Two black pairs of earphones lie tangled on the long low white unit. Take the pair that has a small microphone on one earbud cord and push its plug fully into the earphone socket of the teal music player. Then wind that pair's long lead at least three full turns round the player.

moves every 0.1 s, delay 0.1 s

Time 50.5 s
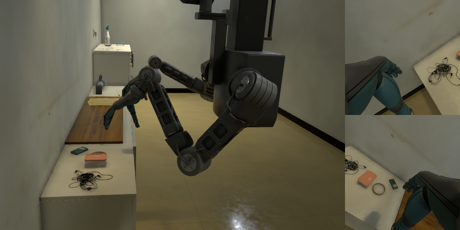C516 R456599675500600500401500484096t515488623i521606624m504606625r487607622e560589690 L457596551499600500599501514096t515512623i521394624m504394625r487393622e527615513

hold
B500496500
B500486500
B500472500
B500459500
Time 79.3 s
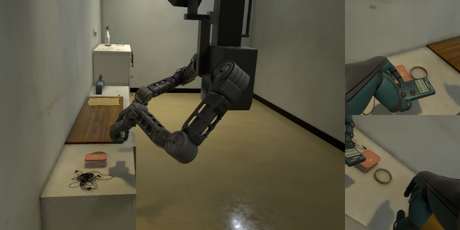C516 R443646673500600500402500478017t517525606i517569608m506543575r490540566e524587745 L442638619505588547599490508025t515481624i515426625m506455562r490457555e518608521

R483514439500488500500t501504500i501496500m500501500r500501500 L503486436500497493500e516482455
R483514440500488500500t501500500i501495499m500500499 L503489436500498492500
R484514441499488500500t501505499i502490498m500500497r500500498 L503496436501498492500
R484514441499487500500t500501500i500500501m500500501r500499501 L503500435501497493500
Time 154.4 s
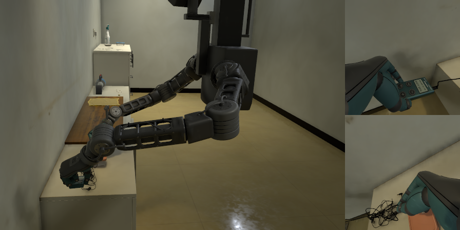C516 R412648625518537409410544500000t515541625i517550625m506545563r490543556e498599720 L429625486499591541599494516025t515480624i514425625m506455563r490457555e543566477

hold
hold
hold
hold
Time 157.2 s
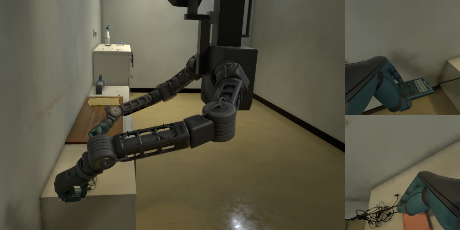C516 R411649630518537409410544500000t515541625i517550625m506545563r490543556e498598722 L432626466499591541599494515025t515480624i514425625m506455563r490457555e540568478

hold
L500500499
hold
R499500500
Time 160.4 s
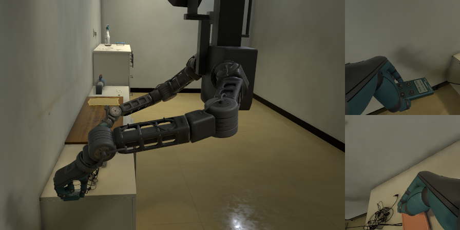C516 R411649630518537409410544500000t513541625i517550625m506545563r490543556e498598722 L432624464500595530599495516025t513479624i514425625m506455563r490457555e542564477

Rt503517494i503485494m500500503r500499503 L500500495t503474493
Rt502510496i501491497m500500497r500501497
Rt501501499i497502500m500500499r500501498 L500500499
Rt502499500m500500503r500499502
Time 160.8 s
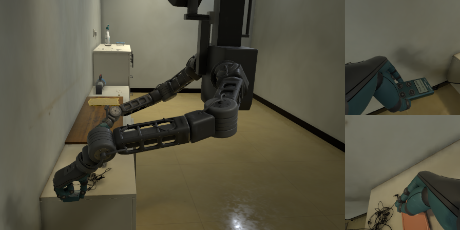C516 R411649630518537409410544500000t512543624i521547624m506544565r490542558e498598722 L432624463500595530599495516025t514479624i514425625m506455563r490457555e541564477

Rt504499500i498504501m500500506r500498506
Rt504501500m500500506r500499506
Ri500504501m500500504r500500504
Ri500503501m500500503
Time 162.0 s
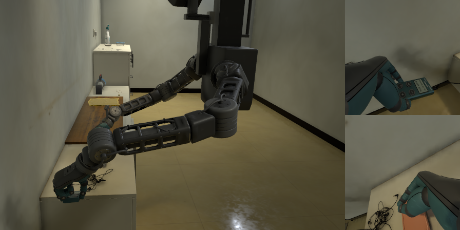C516 R411649630518537409410544500000t512542624i519551625m506544570r490541562e498598722 L433624461500595530599495516025t514479624i514425625m506455563r490457555e541564477

hold
hold
hold
Lt504474493
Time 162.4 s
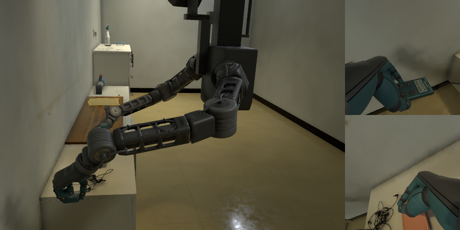C516 R411649630518537409410544500000t512542624i518552626m506544568r490542561e498598722 L432624461500595530599495516025t514479624i514425625m506455563r490457555e541564477

hold
L500500499
Rt502503499 L501500496
L501500495
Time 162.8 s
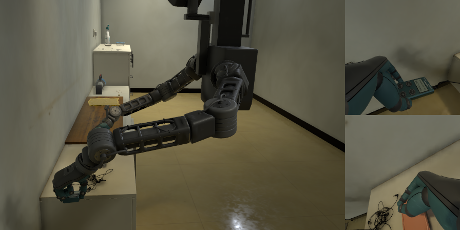C516 R411649630518537409410544500000t512542624i518552626m506544568r490542561e498598722 L432624461500595530599495516025t515480624i514425625m506455563r490457555e541564477

Ri501497499 L500499496
hold
hold
L500500500
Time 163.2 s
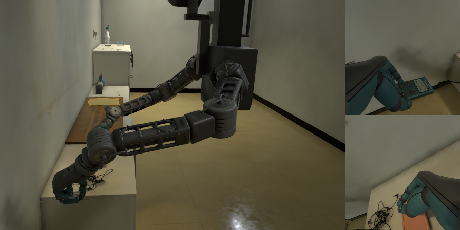C516 R411649630518537409410544500000t513542624i519552626m506544568r490542561e498598722 L433624460500595530599495516025t515480624i514425625m506455563r490457555e541564477

hold
hold
hold
hold
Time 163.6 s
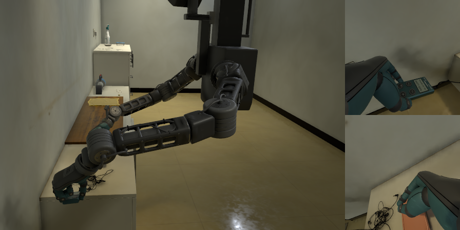C516 R411649630518537409410544500000t513542624i519552626m506544568r490542561e498598722 L433624460500595530599495516025t515480624i514425625m506455563r490457555e541564477

L501500497
L501500495
Rt501503498 Lt501473493
L500499498
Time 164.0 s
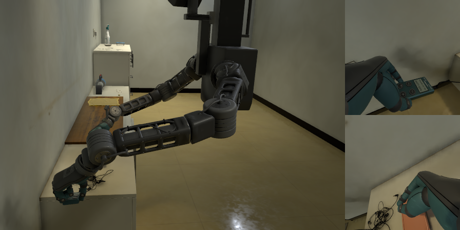C516 R411649630518537409410544500000t513542624i519552626m506544568r490542561e498598722 L433624458500595530599495516025t515480624i514425625m506455563r490457555e540565477

L500499499
hold
Rt501503499
hold
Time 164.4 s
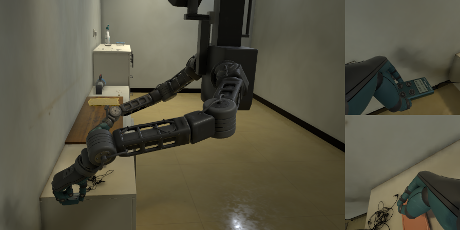C516 R411649630518537409410544500000t513542623i519551626m506544568r490542561e498598722 L433624458500595530599495516025t514480624i514425625m506455563r490457555e540564477

hold
hold
hold
L500500497
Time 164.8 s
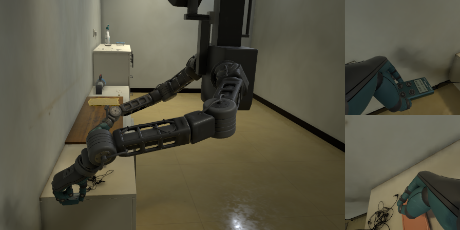C516 R411649630518537409410544500000t513542623i519551626m506544568r490542561e498598722 L433624458500595530599495516025t514480624i514425625m506455563r490457555e540564477

L500500495
L500500496
L500499498
hold
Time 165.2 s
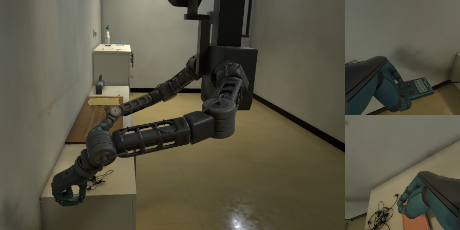C516 R411649630518537409410544500000t513542623i519551626m506544568r490542561e498598722 L433624457500595530599495516025t514480624i514425625m506455563r490457555e540565478

hold
hold
hold
L500500500
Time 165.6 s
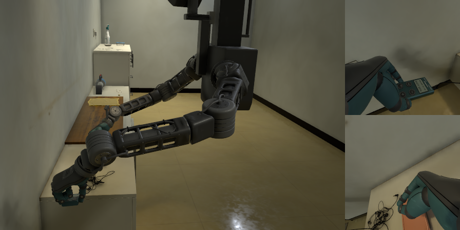C516 R411649630518537409410544500000t513542623i519551626m506544568r490542561e498598722 L433624457500595530599495516025t514480624i514425625m506455563r490457555e540565478

hold
Rt501501500i500500499
Rt501492502i500514503m499499511
Rt499469504i500532504m499507534r500499502
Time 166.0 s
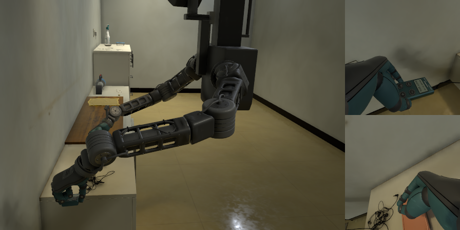C516 R411649630518537409410544500000t513541623i519551626m506544568r490542561e498598722 L433624457500595530599495516025t514480624i514425625m506455563r490457555e540565478

Rt501456502i504545500m499542553r500499504
Rt502457498i505541495m501556543r500499505
Rt502471495m501547521
Rt501486496m500524503
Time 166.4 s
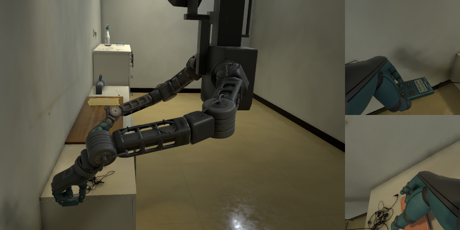C516 R411649630518537409410544500069t514501626i522593628m506577622r490540564e498598722 L433624457500595530599495516025t514480624i514425625m506455563r490457555e540565478

Rm500513500
hold
Rm500505500
Ri500501500
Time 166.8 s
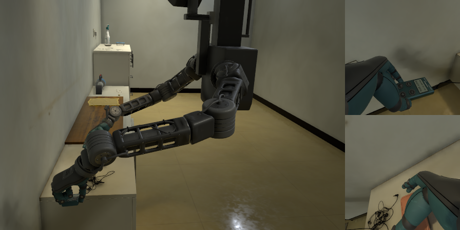C516 R411649630518537409410544500096t515487622i524605624m506606625r490540566e498598722 L433624457500595530599495516025t514480624i514425625m506455563r490457555e540565478

Rt500501501
hold
hold
hold
hold
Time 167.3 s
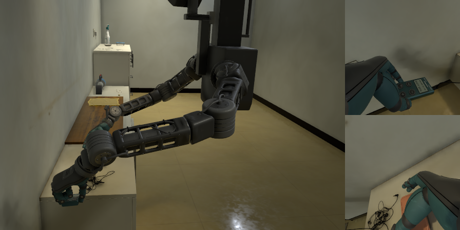C516 R411649630518537409410544500096t515488623i524606624m506606625r490540566e498598722 L433624457500595530599495516025t514480624i514425625m506455563r490457555e540565478

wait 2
R502499493504498501500t500512501i500489501m500492500
R505498484509495503500t500516501i500485501m500489500
R507497475514491505500t500514501i500486501m500489500
R509497469518489506500t500512500i500488500m500488500
